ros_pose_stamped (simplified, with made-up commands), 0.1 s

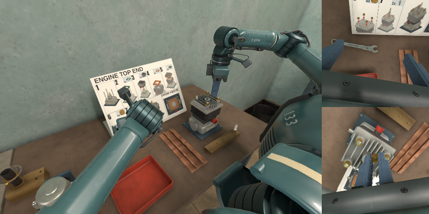R 399 -75 215, -1 0 -100, -71 70 1, 12. L 433 267 184, 69 -13 -71, -18 -98 1, 110. Base. Camera 70 389 525, 69 -43 -58, -54 -84 -2
right_pose: {position: {x: 0.3986, y: -0.0748, z: 0.2154}, orientation: {x: 0.388, y: -0.922, z: -0.002, w: 0.004}}
right_gripper: {position: 0.0116}
left_pose: {position: {x: 0.4326, y: 0.2672, z: 0.1836}, orientation: {x: 0.921, y: -0.080, z: 0.380, w: 0.036}}
left_gripper: {position: 0.1100}
base: {forward: 0.0000, left: 0.0000, turn_left: 0.000}

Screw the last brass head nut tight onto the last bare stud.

right_pose: {position: {x: 0.4429, y: -0.0528, z: 0.2174}, orientation: {x: 0.387, y: -0.922, z: -0.001, w: -0.001}}
right_gripper: {position: 0.0085}
left_pose: {position: {x: 0.4326, y: 0.2672, z: 0.1833}, orientation: {x: 0.921, y: -0.080, z: 0.380, w: 0.037}}
